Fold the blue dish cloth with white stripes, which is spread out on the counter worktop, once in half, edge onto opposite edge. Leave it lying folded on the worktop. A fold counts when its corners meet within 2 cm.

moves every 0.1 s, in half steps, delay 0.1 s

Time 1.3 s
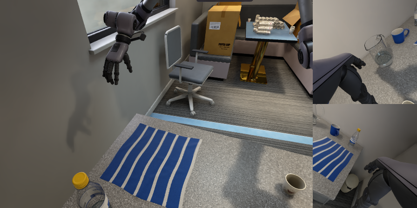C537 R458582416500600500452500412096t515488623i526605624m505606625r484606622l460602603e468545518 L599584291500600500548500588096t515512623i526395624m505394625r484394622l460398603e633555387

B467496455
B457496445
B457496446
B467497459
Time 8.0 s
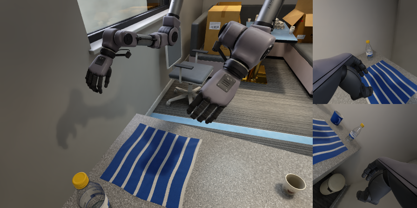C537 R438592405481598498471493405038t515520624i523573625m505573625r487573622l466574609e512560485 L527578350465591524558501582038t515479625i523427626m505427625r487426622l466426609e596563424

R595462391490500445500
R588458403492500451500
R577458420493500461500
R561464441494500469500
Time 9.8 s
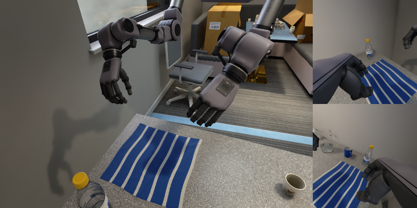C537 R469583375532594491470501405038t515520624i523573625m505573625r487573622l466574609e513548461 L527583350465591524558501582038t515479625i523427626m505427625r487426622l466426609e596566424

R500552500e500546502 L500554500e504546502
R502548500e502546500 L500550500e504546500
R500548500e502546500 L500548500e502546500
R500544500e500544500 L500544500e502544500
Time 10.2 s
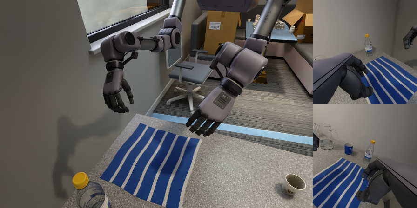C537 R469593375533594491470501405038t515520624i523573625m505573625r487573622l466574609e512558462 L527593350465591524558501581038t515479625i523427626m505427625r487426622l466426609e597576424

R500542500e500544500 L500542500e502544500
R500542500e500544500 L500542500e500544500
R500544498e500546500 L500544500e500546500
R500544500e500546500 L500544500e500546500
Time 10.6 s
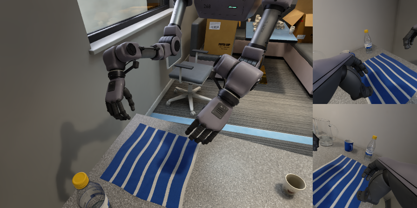C537 R469603375533594491470501405038t515520624i523573625m505573625r487573622l466574609e512567462 L527602350465591524558501582038t515479625i523427626m505427625r487426622l466426609e597585424

R500544500e500546500 L500544500e502546500
R500544500e500544500 L500544500e500544500
R500542500e500544500 L500544500e500544500
R500536500e500544500 L500536500e500542498
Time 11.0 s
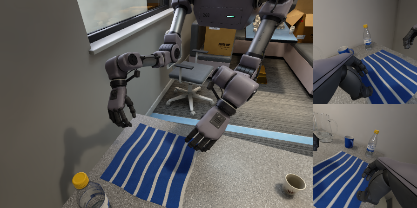C537 R469612375533594491470501405038t515520624i523573625m505573625r487573622l466574609e512576462 L527612350465591524558501582038t515479625i523427626m505427625r487426622l466426609e597594424

R500524500e500536498 L500524500e498536496
hold
R500502498
hold
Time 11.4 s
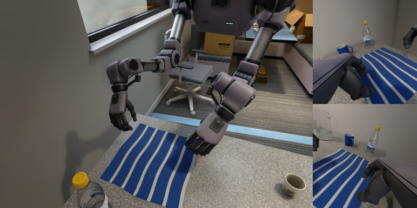C537 R469616375533594491470501405038t515520624i523573625m505573625r487573622l466574609e512583461 L527616350465591524558501582038t515479625i523427626m505427625r487426622l466426609e596601424

hold
hold
R495514486501502508500 L493514487497500494500
R489528469505504516500 L484528473491500487500
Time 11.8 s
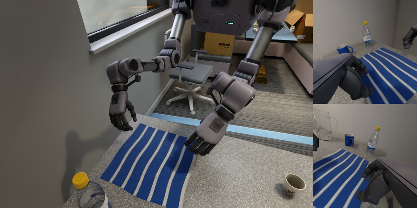C537 R469616374533594491470501405038t515520624i523573625m505573625r487573622l466574609e512583461 L527616349466591524558501582038t515479625i523427626m505427625r487426622l466426609e596601424

R482540452508506523500 L475540458486500481500
R480548446510508529500 L472550452482498476500
R484556453511508533500 L473556458480498472500
R491554465511508531500 L480554470480498474500
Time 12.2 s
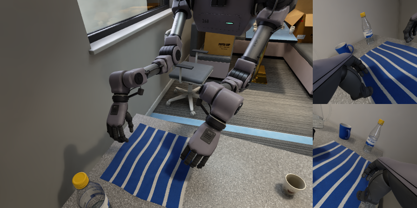C537 R464625365516599495465501406038t515520624i523573625m505573625r487573622l466574609e513577455 L523625340479597514557501582038t515479625i523427626m505427625r487426622l466426609e589597421

R496548478508506525500 L487546483486500481500
R499536488504504518500 L493538491489500487500
R500526496 L498526496
R500522500 L500522502
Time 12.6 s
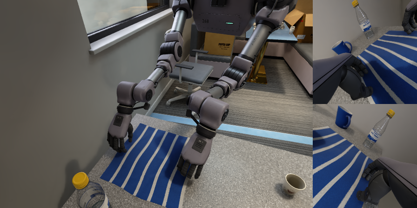C537 R463634361501600501462501408038t515520624i523573625m505573625r487573622l466574609e514570450 L521634337491600505558501582038t515479625i523427626m505427625r487426622l466426609e584594420

L502512502
L502510502
Lm500499500
Rt499501500i500502501m500501501 Lt499499500
Rt499502500i500500501m500499500r500498500l500498500 Lt499498500i500503500m500501501r500502500l500502500
Rt500505500i500496500m500495500r500495500l501495500 L502508504t500495500i499506500m500504501r500505500l501505500
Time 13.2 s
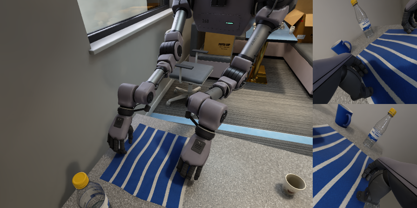C537 R463635361500600500462500408038t515520624i523572625m505572625r487573622l466574609e514570449 L521635336492600504557501582038t515480625i523427626m505428625r487427622l466426609e584594421

R502506504t500505500i500495500r500495500l501495500 L500506504m500505500r500505500l501505500
Rt500505500i499495500m500495500r500495500l501495500 Lt500495500i499506500m500505500r500505500l501505500
Rt500504500i500495500m500495500r500495500l501495500 L500506506t500495500i499506500m500505500r500505500l501505500
Rt500504500i500495500m500495500r500495500l501495500 Lt500495500i499506500m500505500r500505500l501505500
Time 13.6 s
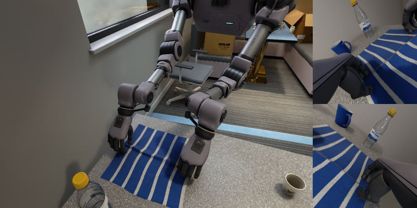C537 R463635361500600500462500408027t515525624i522567625m505567625r487567622l468568609e514570449 L520635336492600504557501582028t515476625i522434626m505433625r487433622l468432609e583594421

Rt500504500i499495500m500495500r500495500l501495500 Lt500495500i499506500m500505500r500505500l501505500
Rt500505500i500495500m500495500r500495500l501495500 Lt500495500i499506500m500505500r500505500l501505500
Rt500505500i499495500m500495500r500495500l501495500 Lt500495500i499507500m500505500r500505500l501505500
Rt500505500i499495500m500495500r500494500l501495500 L500506504t500494500i499507500m500505500r500505500l501505500
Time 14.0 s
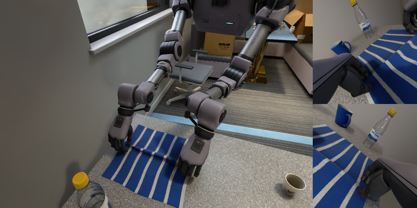C537 R463635361500600500462500408017t515529624i522561625m505560625r488561622l469562609e514570449 L520635337492600504557502582015t515470625i521442626m505439625r488439622l469438609e583594421

Rt500505500i499495500m500495500r500494500l501495500 Lt500494500i499507499m500505500r500505500l501505500
Rt500505500i499494500m500495500r501494500l501495500 Lt500494500i499508498m500505500r500506500l501505500
Rt500505500i499494500m500495500r501494500l501495500 Lt500494499m500505500r500506500l501505500
Rt500506500i499493500m500494500r501494500l501495500 Lt500494500m500505500r501506500l501505500
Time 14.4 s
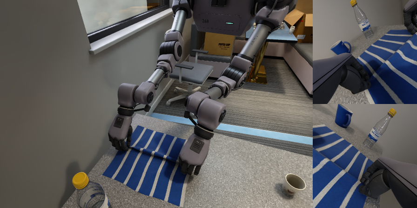C537 R463635360500600500462500408006t515534625i521555626m505555626r489554622l470555609e514570449 L520635337491600504557502582002t515465625i521450625m505445625r489446622l470445609e583594421

Rt500506500i499493499m500494500r501494500l501495500 Lt500493499m500505500r501506500l501505500
Rt500506500i499494499m500494500l501495500 Lt500498499m500505500l501505500
Ri500496499m500498499 Lt500497499i500503499
Rt501511497i499494498m500496498 Lt501489497i500505498m500501499
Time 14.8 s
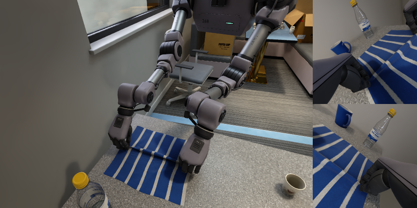C537 R463634360500600500462500408000t515537626i521551626m505549627r489547622l471549610e514570449 L520635337491600504557502582000t515464625i521449626m505450626r489452622l471451610e583594421

Rt502518493i499490496m500495497 Lt502482495i499508497m500502498
R501508506t503522491i499487495m500493496 Lt502478492i499511496m500503497
R501506506 L504504502
R501494506498500498500m500493497 L504492502500500502500
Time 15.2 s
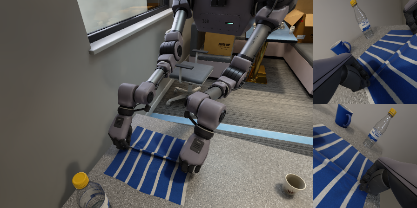C537 R463635361500600500462500408000t514539625i521550626m505550626r489547622l472548609e514570449 L520635337491600504557502582000t515461625i521448626m505449625r489453622l472452609e583594421

R501476506494500498500t503521492 L504476502500500506500
R500450504488498495500 L504452502499502512500
R498434502484498495500 L504434500497502516500m500505498
R498452500 L502450500
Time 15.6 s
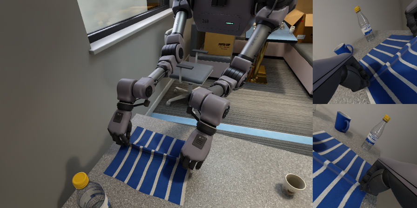C537 R463628361502600495462496407000t514538625i521550625m505549626r489547622l472548609e516574451 L520628337486599503558506581000t514461625i521449626m505449625r489453622l472452609e584595422

R500482502496500498500
hold
hold
hold
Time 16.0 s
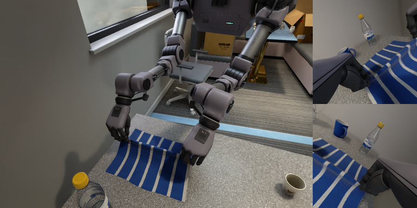C537 R463624361504600491462493408000t514538625i521550625m505549626r489547622l472548609e517576453 L520624337483598503558508581000t514461625i521449626m505449625r489453622l472452609e585595422

hold
hold
R500500498
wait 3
R500524500506500502500 L500524500502500496500
R500548498510500503500 L498546498503498490500
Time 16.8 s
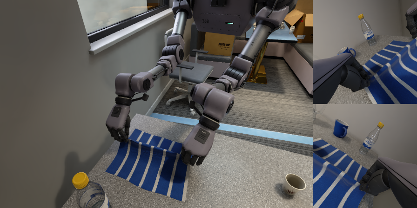C537 R463624361504600491462493408000t514538625i521550625m505549626r489547622l472548609e517575453 L520624337483598503558508581000t514461625i521449626m505449625r489453622l472452609e585595422

R500552498512502505500 L498552498503498488500
R500538500510502505500 L498538500501498490500
R500520500 L498520500
R500508500 L500506500500500498500
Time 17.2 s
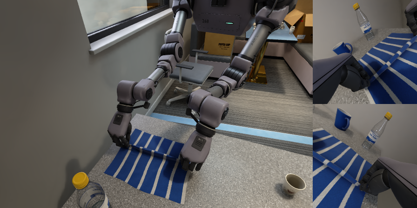C537 R463633361501600499462499408000t514538625i521550625m505549626r489547622l472548609e515572450 L520632337490599504557503582000t514461625i521449626m505449625r489453622l472452609e584595421

L500500500
hold
hold
hold
Rt502518494i499492497m500496498r500503500l499503500 Lt502483494i499509497m500502499r500498500l499498500
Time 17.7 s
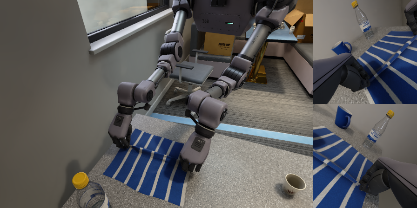C537 R463633361500600499462499408000t514538625i521550625m505549626r489547622l472548609e515571450 L520633337490599504557502582000t514461625i521449626m505449625r489453622l472452609e583594421

Rt501504497i500504500m500508499r499510501l498512501 Lt501497498i501494501m500492500r499493500l498488501
Rt501488499i502517501m500519500r498519501l496520501 Lt501513500i502484501m500483501r498478500l496480501
Rt501482500i502521501m500522500r498526501l495522500 Lt501519500i502480500m500479501r498477500l496479500
Rt500481500i502519499r498516499l497513499 Lt500519500i502483499m500485500
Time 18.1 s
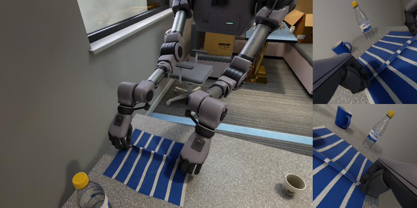C537 R463634361500600499462499408011t515534624i521558627m505562626r488561623l469563610e515571450 L520633337490599504557502582013t515466624i522440627m505438626r488439622l469437610e583594421

Rt500490500m500508499l499506499 Lt500509499i501490498r499492500l498492499
Rt500497500r500502499l499503499 Lt500503500
Rm500501500l500502500
hold
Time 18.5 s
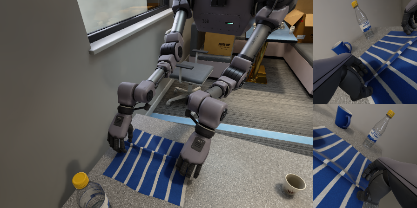C537 R463634361500600499462499408038t515520624i523573626m505573625r487573622l466574609e515571450 L520633337490599504557502582038t515480624i523427625m505427625r487426622l466426609e583594421

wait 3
R500508500502500500500t500498500i500503500m500502500r500502500l500502500 L500508500500500498500t500503500i500497500m500497500r500497500l499498500
R500514500t500494500i501506500m500506500r499506500l499506500 L500516500t500506500i501494500m500493500r499494500l499494500
R500512500502500500500t500491500i501509500m500509500r499509500l499507500 L500512502500500498500t500509500i501491500m500491500r499491500l499494500
R502506502t500488500i501511500m500512500r499510500l498507500 Lt500512500i501490500m500489500r499490500l498490500
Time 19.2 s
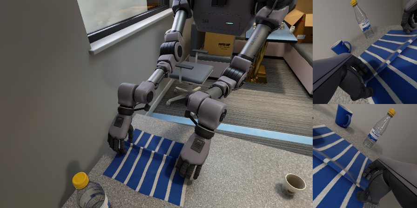C537 R463635361500600500462500408042t515518625i523576626m505575625r487576622l466577610e514570450 L520635337491600504557501582044t515482625i523423625m505424625r487423622l466423609e583594421

Rt500485499i501515499m500515499r499511500l499507500 L503506506t500515499i501489500m500489500r499489500l498490500
R503506506t500486499i502517498m500517499r499511500l498508499 Lt500518499i501489500m500487500r499489500l498491498
R503506506t500488500i502518498m500519499r499511500l498508498 L504506504t500519498i501489500m500484500r499489500l498492497
Rt500491500i501511500m500519499r499510500l498509497 Lt500519497m500482499r499489500l498491496
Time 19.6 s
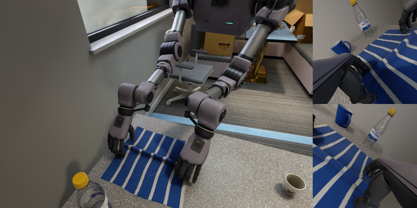C537 R463635361500600500462500408075t515502624i525592625m505592624r485590622l464587609e514570450 L520635337492600504557501582073t515498624i524410625m505411625r485410622l463411609e583594422

R504504504t500491499i500503501m500518498r499510500l498510496 L504504504t500511498i501491500m500481498r499490499
R504504504t500492499i500501501m500513499r499508499l498509496 L504504504t500502500i500495500m500485498r499493499
Rt501493498m500500501 L502502504t500497501i500497500m500491499l499494497
R502502504t501495498i500501500m500492502r500502500 L502500502t500496501i500498499r500498500l499494497
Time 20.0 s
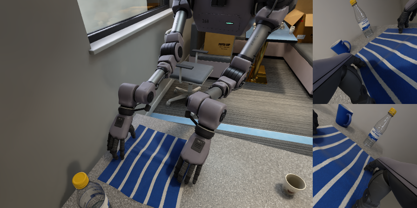C537 R463635362500600500462500408096t515490624i526603625m505614623r484603622l461599605e515571450 L521635338492600504557501582096t515515622i526398625m505389623r484397622l462405607e584595422

R502502504t501500500m500490502 L502500502t500496501m500504501l499494497
Rt500503501m500493501 L504502504t500497501m500509502
R504504504m500494501 Li500499500m500509502
R503504506m500494501 L502502504
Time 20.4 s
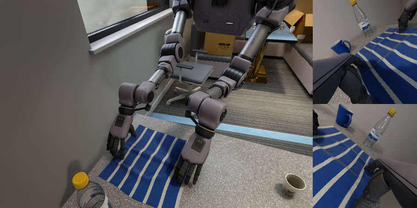C537 R463635362500600500462500408096t516487623i526604625m505608624r484605622l460601604e515572451 L521635338492600504557501582096t515511623i526396624m505389624r484395621l461401605e584595423

Lm500505501
R501504506 L504504504
R503504506m500496501 L504504504m500504501
hold
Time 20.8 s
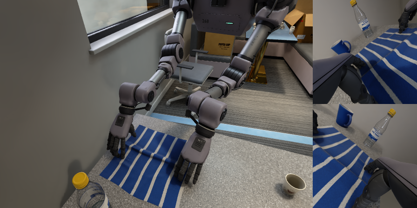C537 R463635363500600500462500408096t515489623i526604625m505605625r484605622l460601604e516574451 L521635339492600504557502582096t515510624i526396625m505394625r484395621l461400604e584595423

R503504506m500497501 L503504506t499500499
Lm500504501
R503504506m500497501 L503504506
L504504504t500501500
